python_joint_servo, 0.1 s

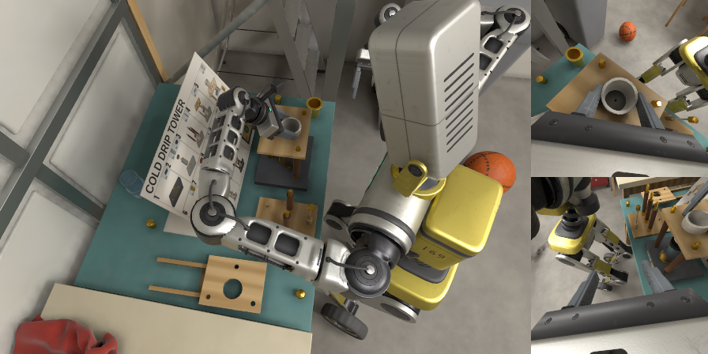R joints 56 105 -51 128 -29 84 -91, 224 -255 235, -23 73 -64, 93 37 8, 76. L joints 97 16 -91 84 -45 74 -70, 375 -75 206, -45 -50 -74, -74 67 0, 59. Torso joints 285. Base. Camera 112 405 971, 28 -36 -89, -85 -53 -5
right.servo_j([0.983, 1.840, -0.881, 2.232, -0.514, 1.468, -1.587])
right.gripper.move(0.076)
left.servo_j([1.691, 0.284, -1.594, 1.460, -0.782, 1.297, -1.215])
left.gripper.move(0.059)
torso.move(0.285)
base.move(0.000, 0.000, 0.000)

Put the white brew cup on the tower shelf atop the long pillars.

right.servo_j([1.129, 1.701, -0.981, 2.246, -0.649, 1.537, -1.619])
left.gripper.move(0.049)
